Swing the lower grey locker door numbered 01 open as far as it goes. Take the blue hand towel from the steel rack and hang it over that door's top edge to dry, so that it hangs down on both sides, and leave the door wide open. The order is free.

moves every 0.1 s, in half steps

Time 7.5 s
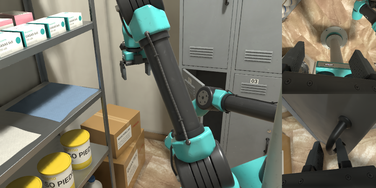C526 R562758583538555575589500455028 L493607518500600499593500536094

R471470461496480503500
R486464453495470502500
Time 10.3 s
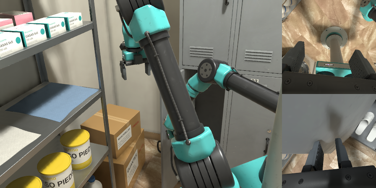C526 R534732590473567569593500536028 L493607518500600499593500536094

R488500505
hold
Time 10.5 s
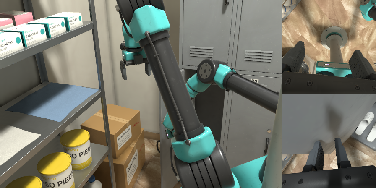C526 R533732590474567569593500536026 L493607518500600499593500536094

hold
R511496492 L484510505504494502500
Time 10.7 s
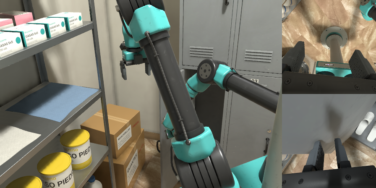C526 R533732590473567569593500536027 L493607518500600500593500536094

R531492478 L464520513506486505500
R556492461500502500500 L446530518507478508500
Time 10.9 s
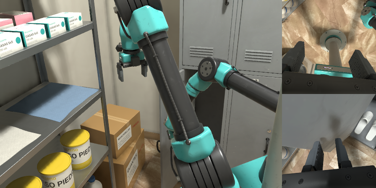C526 R537731587473567569593500536028 L488610520497600502591501542094

R573492454500504500500 L433538522511472510500
R583492452498506499500 L427540524512470511500
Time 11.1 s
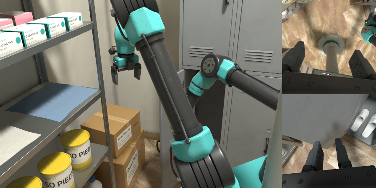C526 R546730581475567569594500534028 L480615522493600505585503552094

R587494452496508500500 L427540524512470511500
R591498452494508499500 L425540525512470513500
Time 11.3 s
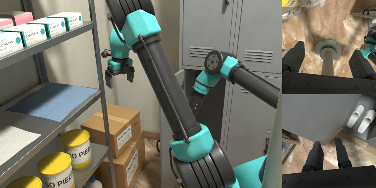C526 R555729576477569569595501531028 L472619525489599509579504562094

R593500453495510497500 L425540525512470513500
R593500453495510497500 L422540526512470511500
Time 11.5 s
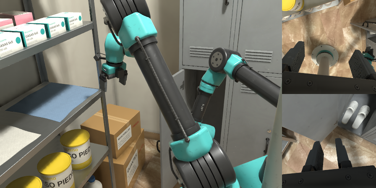C526 R563729572479570568596500529028 L466622527484598510573504568094

R592500455494510499500 L419538526512472511500
R593502453494510499500 L418534528512474511500
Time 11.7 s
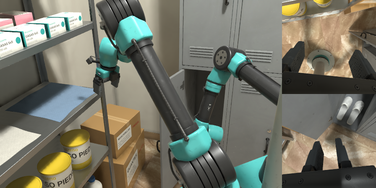C526 R573729567482572567597501525028 L457627529480597513565504576094

R593500453494512499500 L421530527511474510500
R593500453495512497500 L422528526509476509500
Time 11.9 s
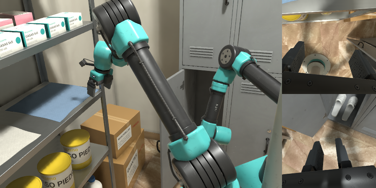C526 R586729561486574566598501520028 L447631533474595514556503583094

R595500454495510497500 L422526526509478509500
R592500455494510499500 L424522526509480509500
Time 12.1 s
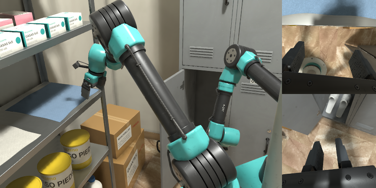C526 R594729557488575565598501518028 L440633535471595515550502586094

R593500453494510499500 L427520526507482508500
R596500452495510497500 L437518522505484507500
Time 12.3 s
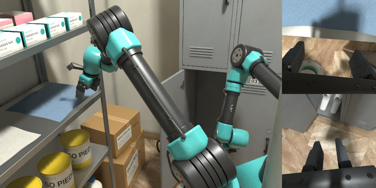C526 R607729551491577564599501513028 L431636538467593515543501590094

R591500457495510497500 L453512517506488505500
R577500463494510499500 L473506509
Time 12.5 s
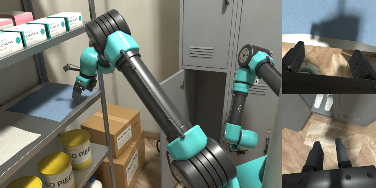C526 R616729546494578562600500509028 L426637540465592515540500592094

R556500470496508500500
R530500484
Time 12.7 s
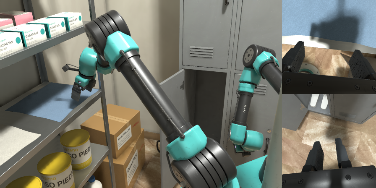C526 R621729544496579561600500507028 L426637540465592516540500592094

hold
R500500500
hold
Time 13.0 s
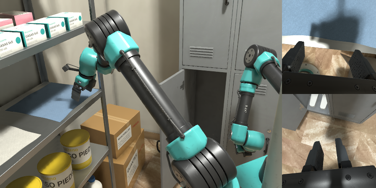C526 R622729544496579561600500507028 L426637540464592516540500592094

L495502502
L474512512499502502500
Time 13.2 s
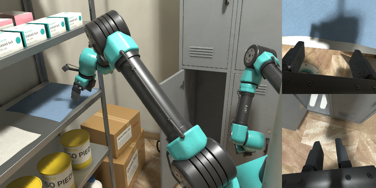C526 R622729544496579561600500507028 L426637540464592516540500592094

L453524521499504502500
L448532523500504500500
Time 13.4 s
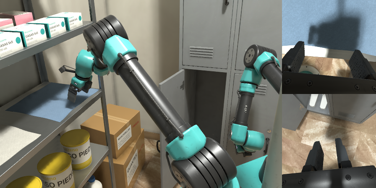C526 R622729544496579561600500507028 L420641543464592516541500591094

L455532518500504500500
L472532511
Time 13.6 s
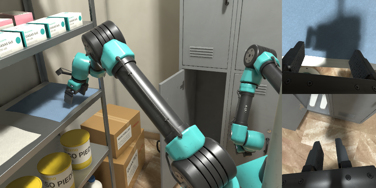C526 R622729544496579561600500507028 L415644544465592516542500591094

L488528505
L498522504
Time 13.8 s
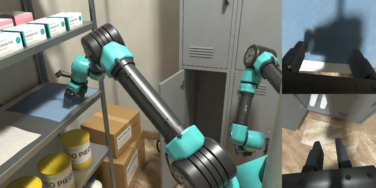C526 R622729544496579561600500507028 L415647545465592516543500590094

L499516502
L500510500
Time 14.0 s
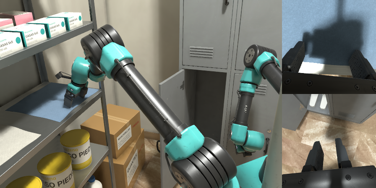C526 R622729544496579561600500507028 L414649545464592516543500590094

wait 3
L500504500
L500506500
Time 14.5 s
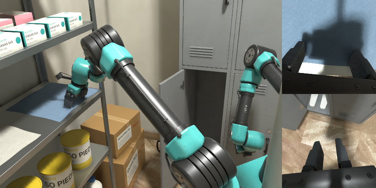C526 R622729544496579561600500507028 L415649545464592516543500590094

L500506500
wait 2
L500506500501500498490
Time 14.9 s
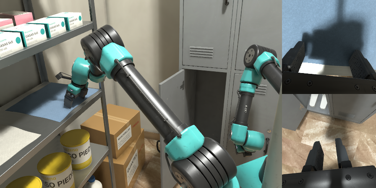C526 R622729544496579561600500507028 L415649545464592516543500590094

L500506500501500498490
L500506500500500500490
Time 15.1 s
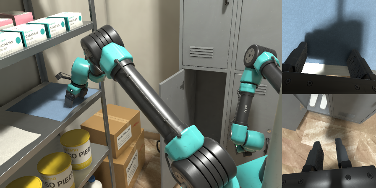C526 R622729544496579561600500507028 L414649545465592516543500590085

L500506500500500500490
L500506500501500498490
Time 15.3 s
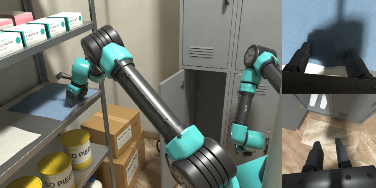C526 R622729544496579561600500507028 L415649545465592516543500590073

L500506500501500498490
L500506500502500501490
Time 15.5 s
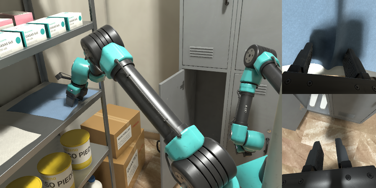C526 R622729544496579561600500507028 L415649545465592516543500590063

L500506500502500501490
L500506500500500500490
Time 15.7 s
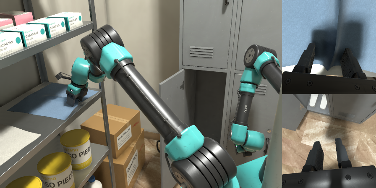C526 R622729544496579561600500507028 L414649545464592517543500590053

L499506502500500500490
L499506502501500498490
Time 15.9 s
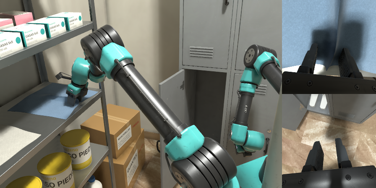C526 R622729544496579561600500507028 L414649545464592516543500590044

L500506500501500498490
L500506500500500500490
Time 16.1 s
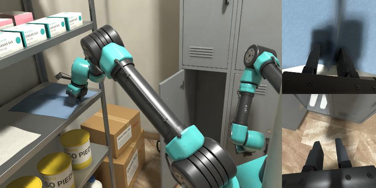C526 R622729544496579561600500507028 L414649545465592517543500590034

L500506500500500500490
L500506500500500500490
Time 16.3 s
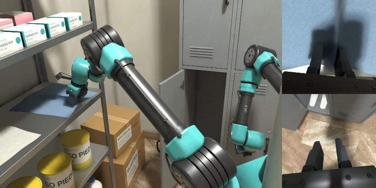C526 R622729544496579561600500507028 L414649545465592516543500590025

L500506500500500500490
L500506500500500500490
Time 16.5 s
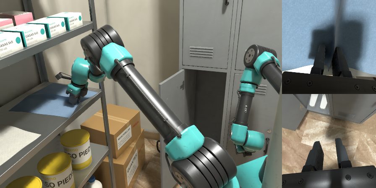C526 R622729544496579561600500507028 L414649545465592516543500590017

L500506500500500500491
L500506500500500500492
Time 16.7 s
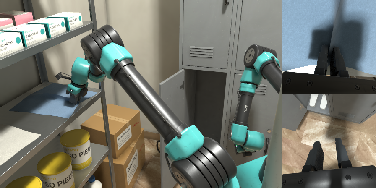C526 R622729544496579561600500507028 L414649545464592516543500590009

L500506500500500500495
hold
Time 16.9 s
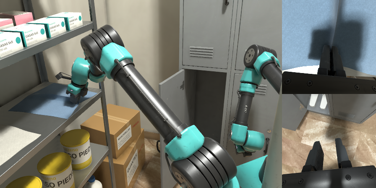C526 R622729544496579561600500507028 L415649545464592517543500590003

hold
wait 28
L504500497
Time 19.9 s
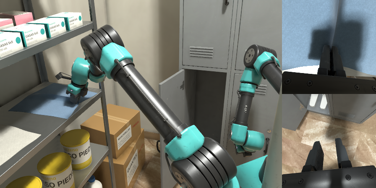C526 R622729544496579561600500507028 L415649545465592517543500590003

L507486495
L521470490
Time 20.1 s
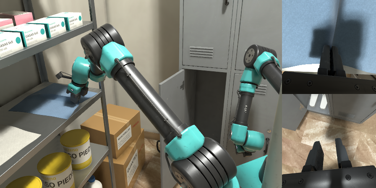C526 R622729544496579561600500507028 L416647544465592516543500590003

L538458483
L553456475
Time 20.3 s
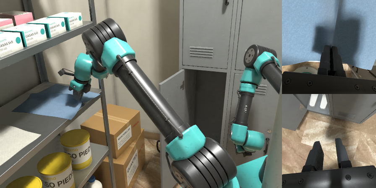C526 R622729544496579561600500507028 L421642542464592517543500590003

L563460469
L565466470
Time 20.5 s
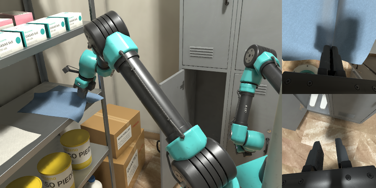C526 R622729544496579561600500507028 L428638539464592517543500590003

L553476475
L533484483
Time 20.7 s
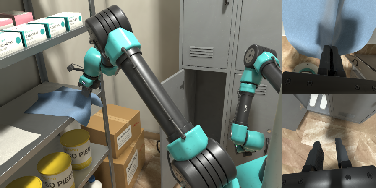C526 R622729544496579561600500507028 L433636536464592517543500590003

L514494494
hold
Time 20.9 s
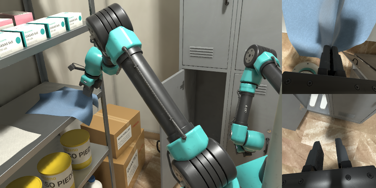C526 R622729544496579561600500507028 L434635536464592517543500590003

hold
hold
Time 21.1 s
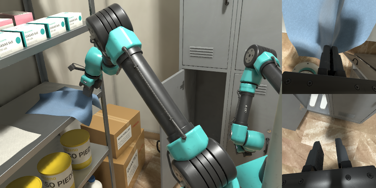C526 R622729544496579561600500507028 L434635536464592516543500590003

L530466495502504501500
L564432490504510502500
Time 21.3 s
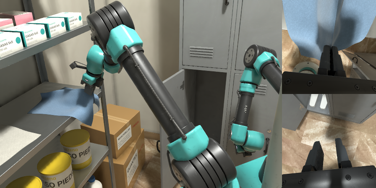C526 R622729544496579561600500507028 L438630535464592518545500589003

L577418490504512502500
L576426496503512504500
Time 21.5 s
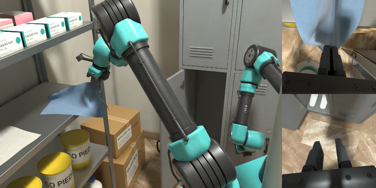C526 R622729544496579561600500507028 L446622534464591521549499587003

L580430514503514504500
L582440533503514504500
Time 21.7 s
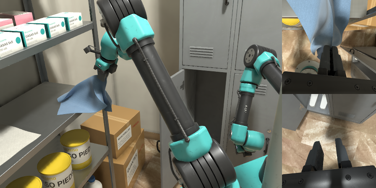C526 R622729544496579561600500507028 L453616535464590523552499585003

L580458554503516504500
L576472572504516504500
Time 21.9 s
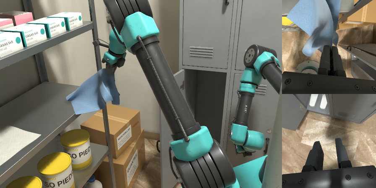C526 R622729544496579561600500507028 L464610543464589527558499581003

L569488584505516503500
L565494589505516503500
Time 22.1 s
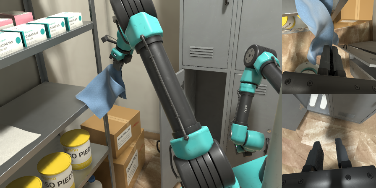C526 R622729544496579561600500507028 L471609553465588531563498578003

L562498590503516504500
L562498590504514504500
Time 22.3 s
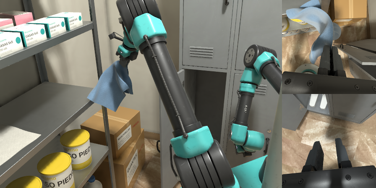C526 R622729544496579561600500507028 L478609562465588533567499574003

L563498592504514504500
L563496592504516504500
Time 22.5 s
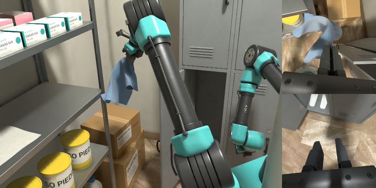C526 R622729544496579561600500507028 L484609572466587537571499570003

L563498592504516504500
L563498592504516504500
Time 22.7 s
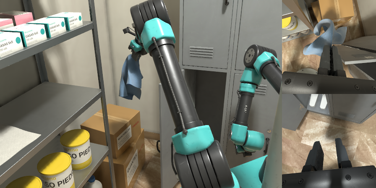C526 R622729544496579561600500507028 L491609583467585540575499566003

L562498590504516504500
L562496590505516503500
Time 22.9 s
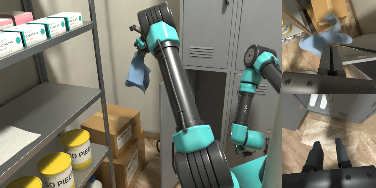C526 R622729544496579561600500507028 L498609592468584543579499561003

L562496590505514503500
L562498590504514504500
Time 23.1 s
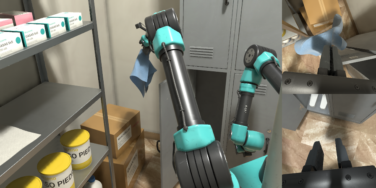C526 R622729544496579561600500507028 L505608602469583546582499557003

L568500586506514505500
L569502571504514504500
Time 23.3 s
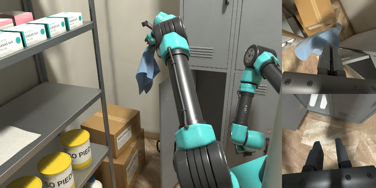C526 R622729544496579561600500507028 L512608611470582549585499553003

L577504543503512504500
L581510516504508502500
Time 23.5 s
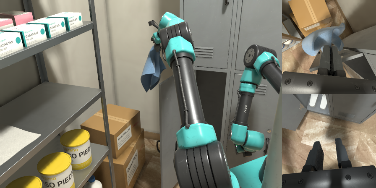C526 R622729544496579561600500507028 L521609615472582550587500549003

L577512490504504502500
L567516473
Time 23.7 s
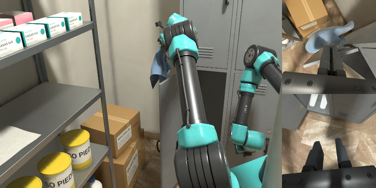C526 R622729544496579561600500507028 L529611613471581551588500548003

L563516465
L562524462
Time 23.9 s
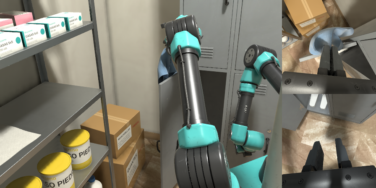C526 R622729544496579561600500507028 L536613609471581552588500548003

L557532464
L551540465502500501500
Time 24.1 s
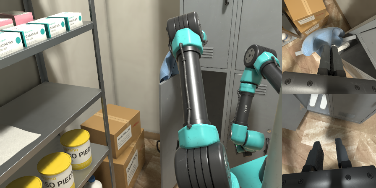C526 R622729544496579561600500507028 L540616606471581552588500548003

L546548467
L539556471
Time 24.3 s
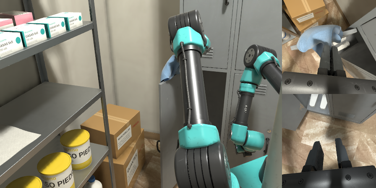C526 R622729544496579561600500507028 L546622602471580552588500548003

L532562476
L525568481
